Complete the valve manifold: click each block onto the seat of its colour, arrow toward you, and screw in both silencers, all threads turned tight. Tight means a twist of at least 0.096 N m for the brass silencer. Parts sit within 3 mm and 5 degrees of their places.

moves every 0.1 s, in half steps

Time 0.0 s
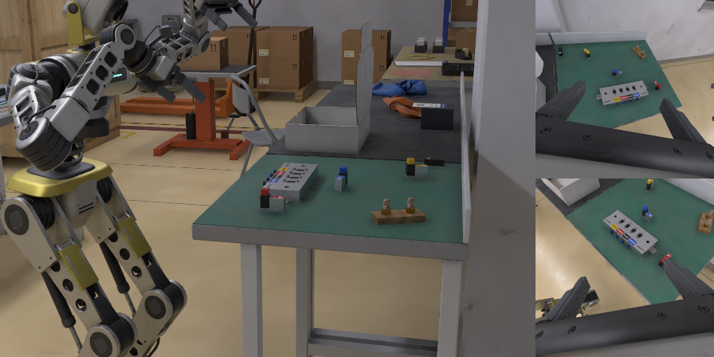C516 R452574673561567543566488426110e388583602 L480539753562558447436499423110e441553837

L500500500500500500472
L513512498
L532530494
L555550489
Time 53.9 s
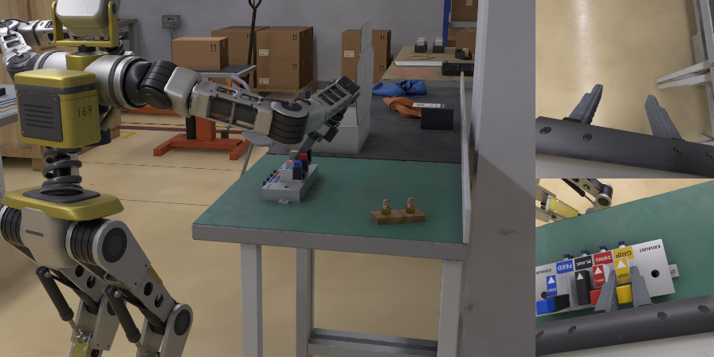C516 R517622724446583514524500597017e508584656 L396589805526586543585500447064e311547795

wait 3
R499502502
R499506502
R499510502
R500512500
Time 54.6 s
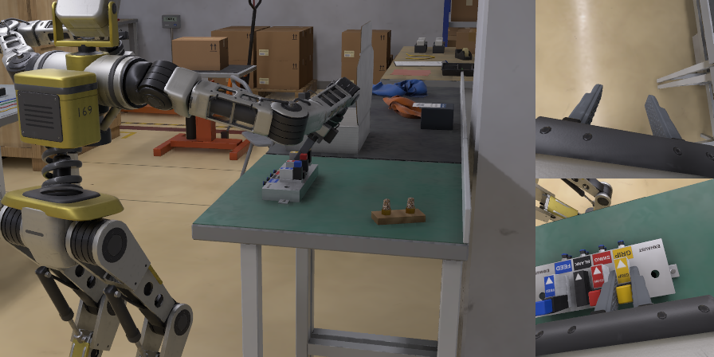C516 R517623724446583514524500597017e508585657 L396589805526586543585500447064e311547795

R500512500
R500512500
R500514500
R500514500
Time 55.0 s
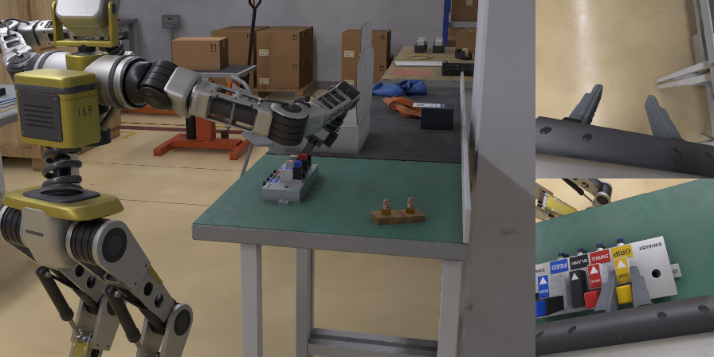C516 R517626724446583514524500597017e508585656 L396589805526586543585500447064e311547795

R500516500
R500522500
R500526500
R500530500
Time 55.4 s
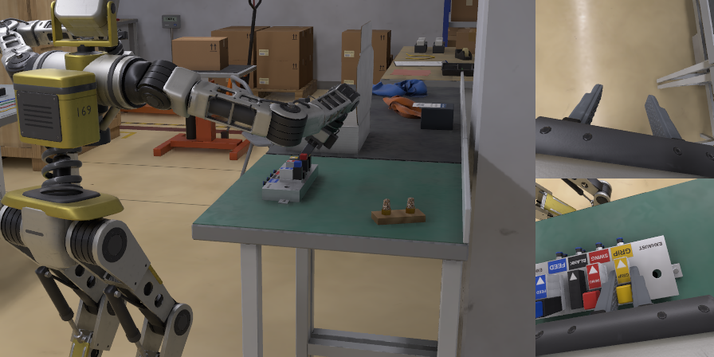C516 R517627724446583514524499597017e508586657 L396589805527586543585500447064e311547795

R502530501
hold
R502522501
R502512501
R502504501
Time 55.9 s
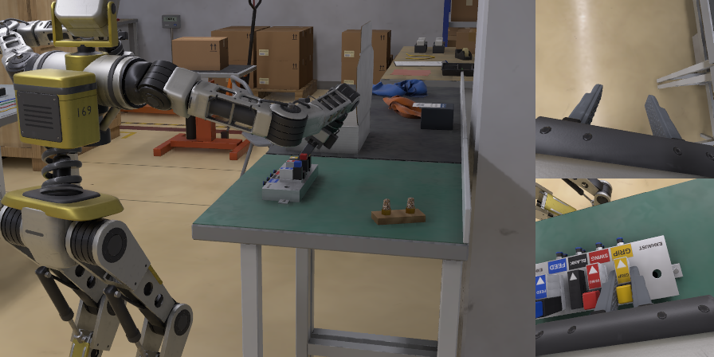C516 R517627724446583514524500597017e508586657 L396589805527586543585500447064e311547795

R502496501
R502494501
hold
hold
R500500500500500500500
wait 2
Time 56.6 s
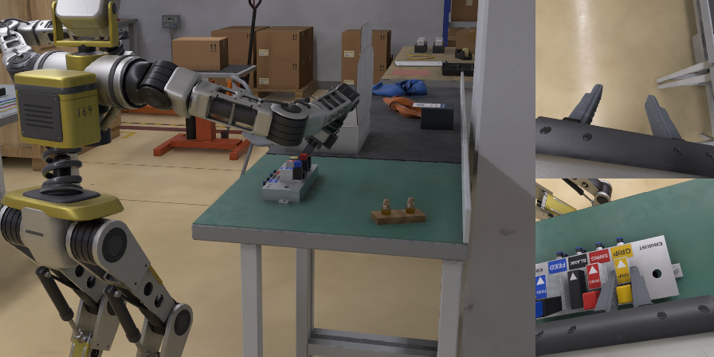C516 R517627724446583514524500597017e508586656 L396589805526586543585500447064e311547795

hold
R500500500500500500510
R500500500500500500507
hold
hold
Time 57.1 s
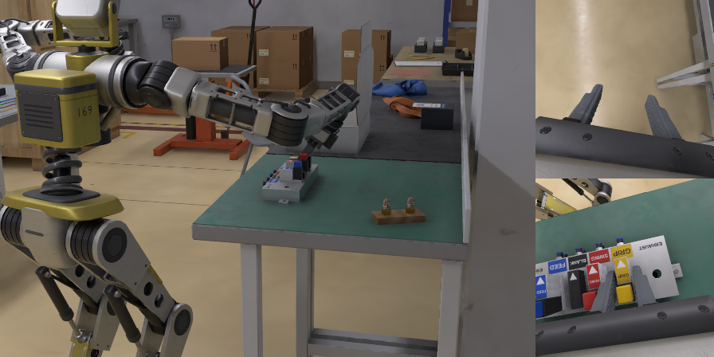C516 R517627724446583514524500597024e508586656 L396589805526586543585500447064e311547795

R500498500
R500480500
R502456501498502499500
R503440500497502492500
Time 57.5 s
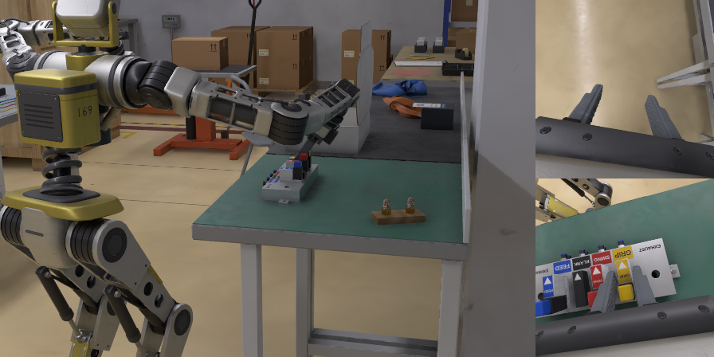C516 R517622724446583514525500597024e508584657 L396589805526586543585500447064e311547795

R503438500496500483500
R506448500495500475500
R510460498492500469515
R513466498491500468500
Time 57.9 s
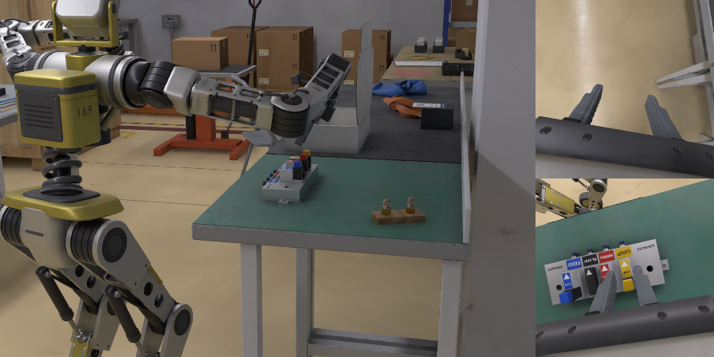C516 R518612724458590511525500597027e509580656 L396589805526586543585500447064e311547795

R515468498492500467500e506476505
R521472497492500467500e504474498
R525474495492500469500e504474501
R531480495492500472500e503484505
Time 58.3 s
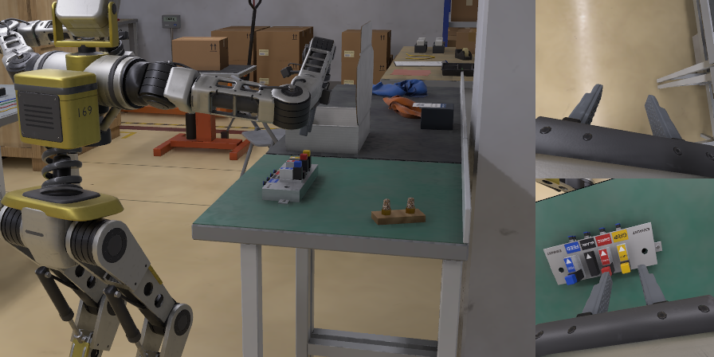C516 R523605723484599504525500597039e510575657 L396589805526586543585500447064e311547795

R532486496493500475500e502492504
R532492496496498480500e502492504
R534494495496498486500e502488501
R525496495498500493500e502488501
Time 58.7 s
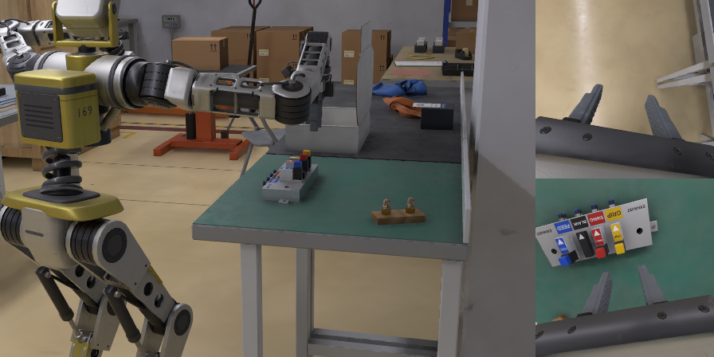C516 R530602722499600500524500597039e511573658 L396589805526586543585500447064e311547795

R511498499
hold
hold
B501500498
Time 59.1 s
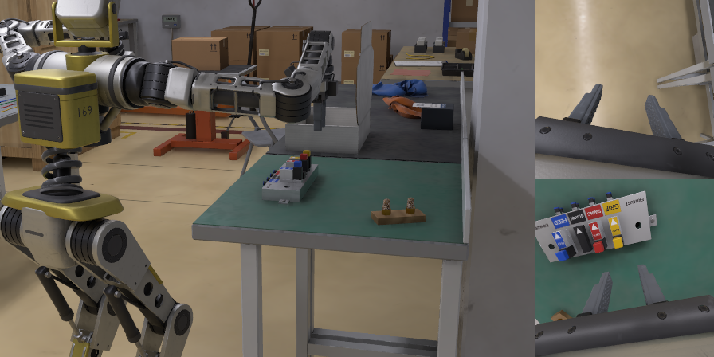C516 R531602722500600500525500597039e511572658 L396589805526586543585500447064e311547795

B503500491
B508500479
R501502498 B513500467
B517499455
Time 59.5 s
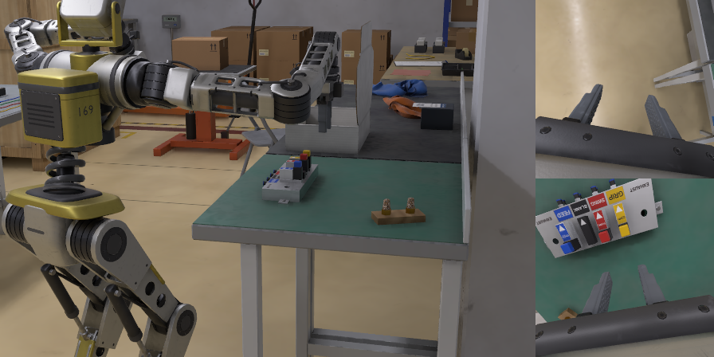C516 R535602715500600500532500595039e510572653 L406589808530586541581500441064e318547802

R501500498 L503500500 B521499445
B524499436
R501500498 B526498430
B528498425
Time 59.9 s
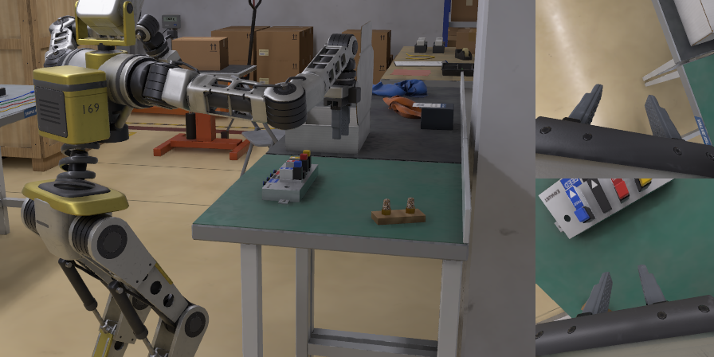C516 R543602693500600500549500587039e507572639 L435589809537587534568500427064e346547820

R500502497500502500500 L501500498 B529498423
B529498422
R500500500 B529498424
B527498427
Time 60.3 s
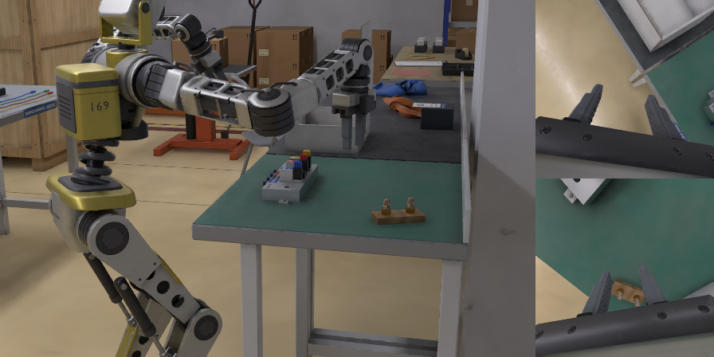C516 R547602666500600500569500573039e499572621 L469589804544587525550500413064e384547835

B525498433
B522498441
B519499450
R500500503 B515500460
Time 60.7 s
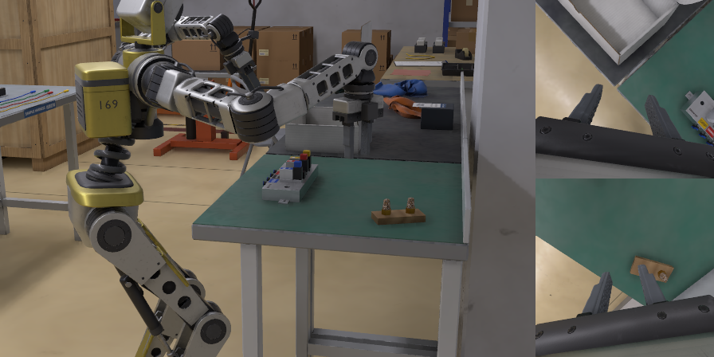C516 R546602646500600500580500560039e491572609 L492589795547587517534500406064e416547840

B510500472
R500498503498498499500 L499500502 B505500485
L497500503
R500500503
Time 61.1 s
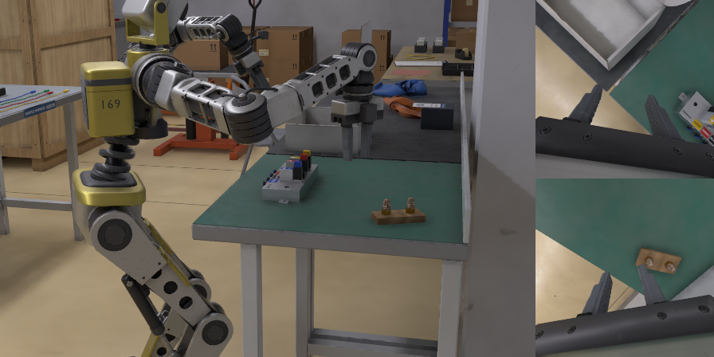C516 R546602642500600499582500558039e488572606 L497589793548587515531500405064e426547841

hold
hold
hold
hold
R523506501
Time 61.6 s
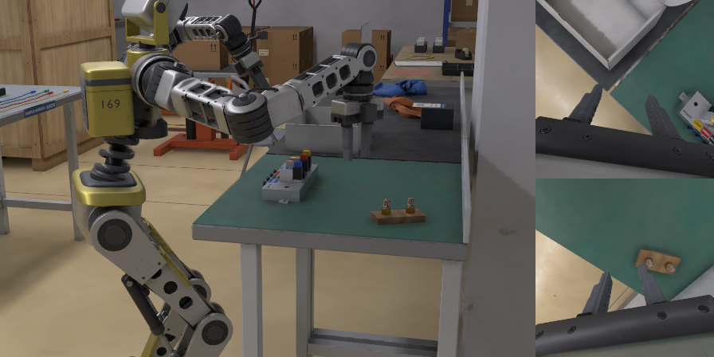C516 R546602642500600499582500558039e488572607 L497589793548586515531500405064e425547841

R550512504500498500500
R574518503500496500500e545500542
R587522504500496500500e550496552
R592524504501494498500
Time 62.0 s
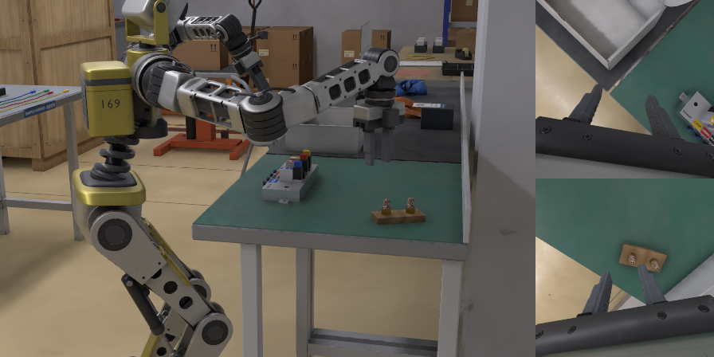C516 R560606643500600500580501559039e497572615 L497589793548586515531500405064e425547841

R590530504501494498500
R574536503498496499500
R554540502498498499500
R528540501
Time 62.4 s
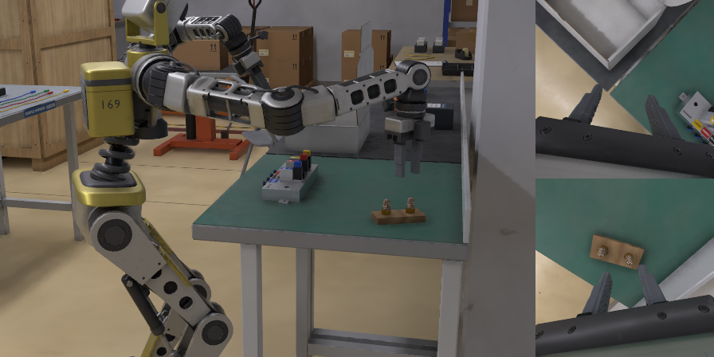C516 R575613643499600500579501562039e507573628 L497589793548586515531500405064e425547841

R510534498
R501522498
hold
hold
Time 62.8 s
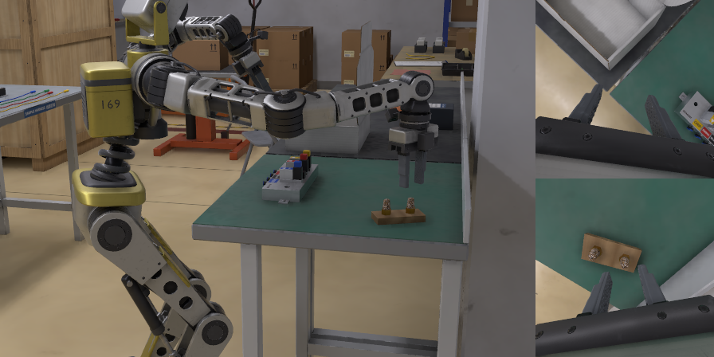C516 R576618643500600500579500562039e507574629 L497589793548586515531500405064e425547841

hold
R500522500500498500500
R499546502
R500556500500498500500
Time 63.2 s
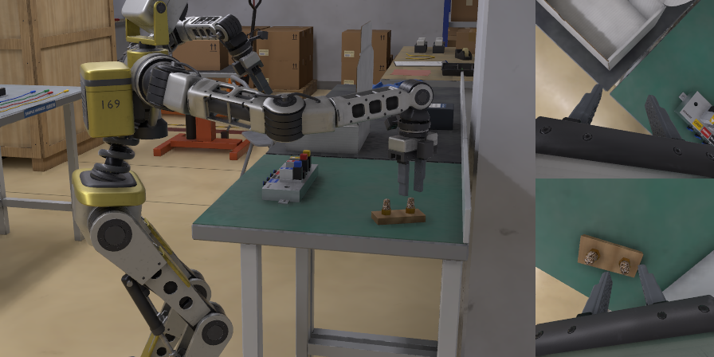C516 R576624643500600500578500563039e506576628 L497589793548586515531500405064e425547841

R500550500
R500538500
R500528500
R500520500
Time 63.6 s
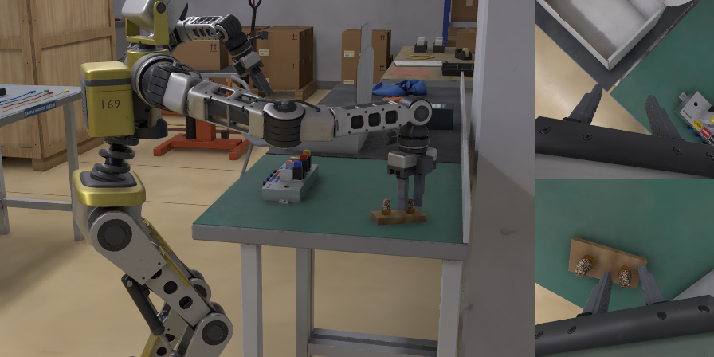C516 R576632643500600500578500563039e506580629 L497589793548586515531500405064e425547841

R502512501
hold
hold
R498500499500500500460
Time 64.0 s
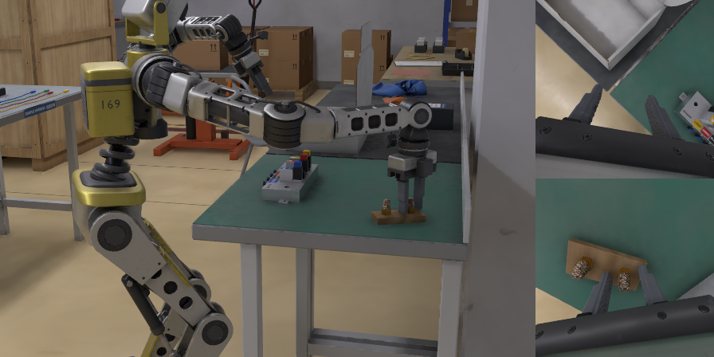C516 R577633643500600500578500563037e506580629 L497589793548586515531500405064e425547841

hold
hold
hold
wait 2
R499474502
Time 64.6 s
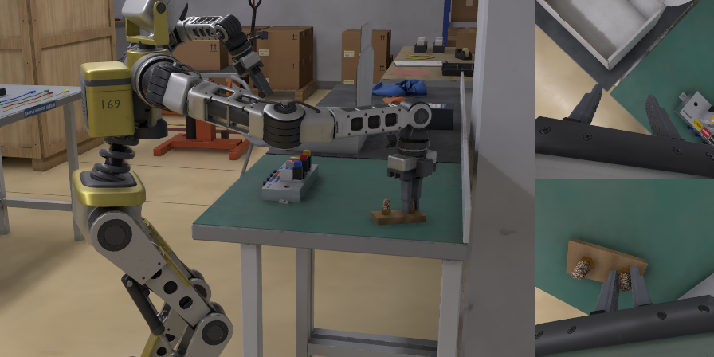C516 R576633643500600500578500563018e506580629 L497589793548586515531500405064e425547841

R498444506500498500500
R490418518501494498500
R480412533500488500500
R467420553500478500500
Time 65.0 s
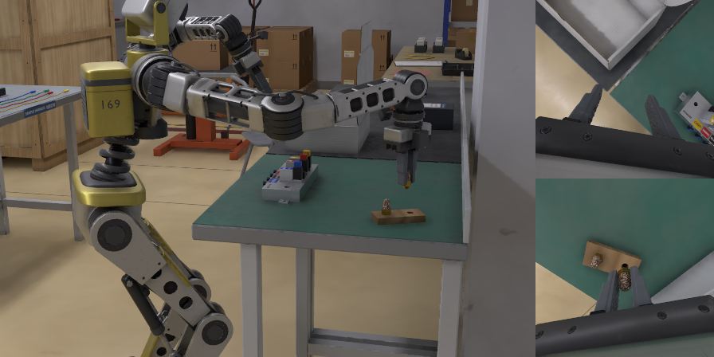C516 R573616648501600500573500568018e506575627 L497589793548586515531500405064e425547841

R457436571500470500500
R452460580500466500500
R450478581500462503500e502490501
R450494581500460503500
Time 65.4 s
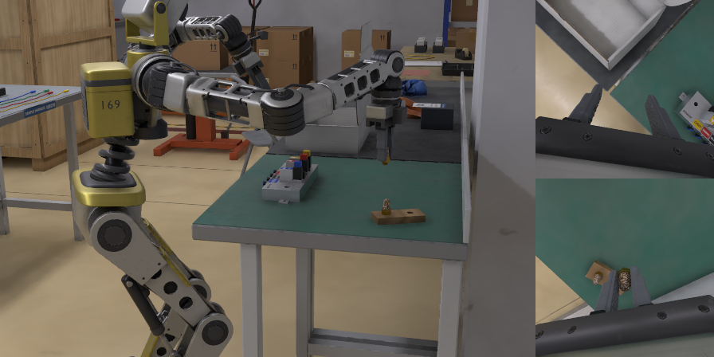C516 R563608665500600500553500585018e506573626 L497589793548587515531500405064e425548841

R452498580502460501500e505492507
R452502580502460501500e506490511
R452500580500462500500
R452500580500462500500e515494526
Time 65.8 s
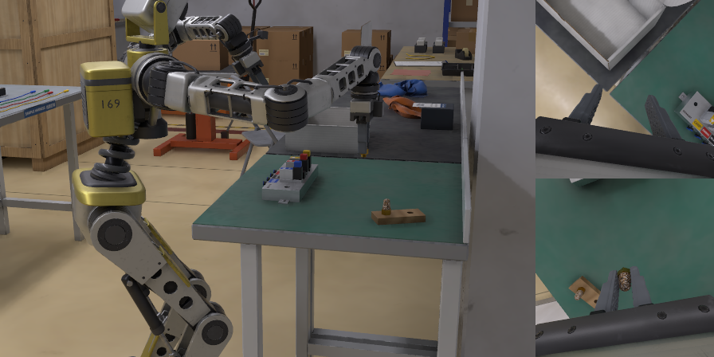C516 R553608683501600500527500596018e507571629 L497589793548586515530500405064e425547841

R452502580502462501500e515488526
R452498580502462501500
R452498580500460500500
R452500580500460500500e517492541
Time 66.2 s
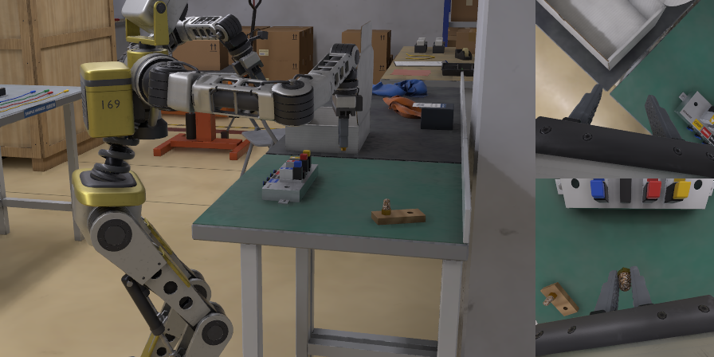C516 R544608698500600500501500600018e511570636 L497589793548586515531500405064e425547841

R452500580500462500500e517480544
R450498581500462500500
R449500583500462500500
R447504589502464501500
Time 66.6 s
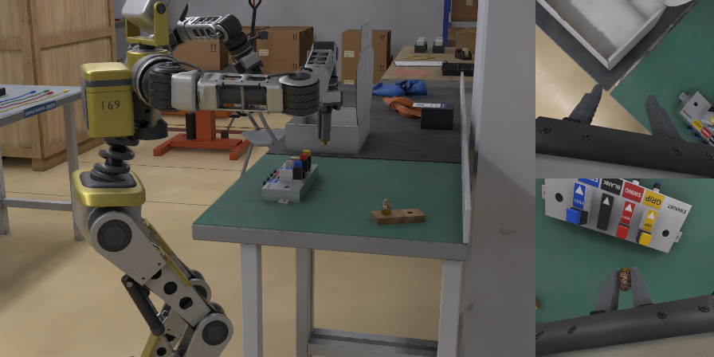C516 R532608718500600500470500595018e515567647 L497589793548586515531500405064e425548841

R444510592502470501500
R446524586500480500500
R455540573500488500500
R473554543
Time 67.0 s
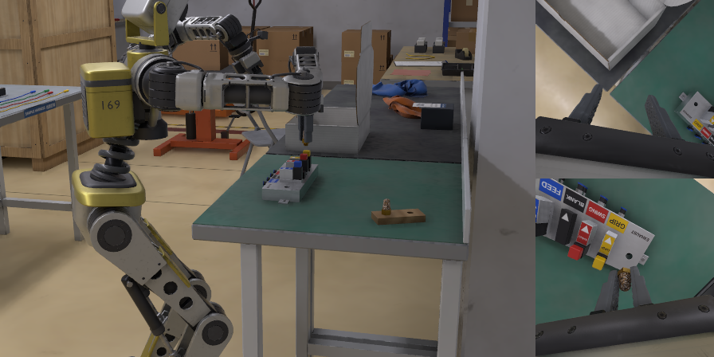C516 R522614735500600500457500590018e517569663 L497589793548586515531500405064e425548841

R490558518503498500500
R500550503
R500536500
R500518500
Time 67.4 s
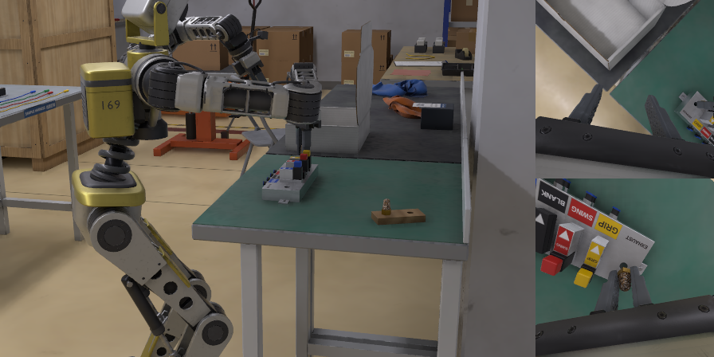C516 R522624736500600501456499590018e516575664 L497589793548586515530500405064e425548841

hold
R501500498
hold
hold
R500508497497500500500
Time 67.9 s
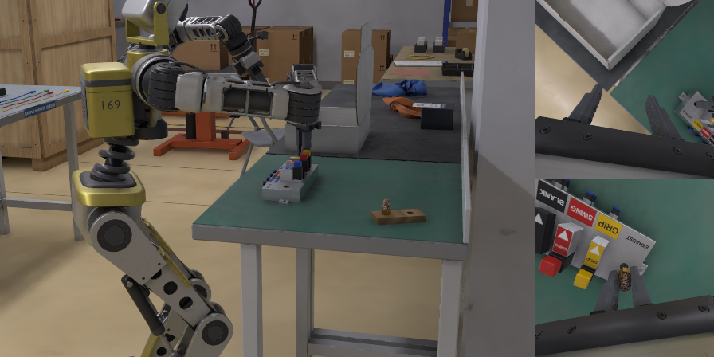C516 R522624736500600501456499590018e516575663 L497589793548586515531500405064e425548841

R500516497
R500518497
R500516500
R500512500
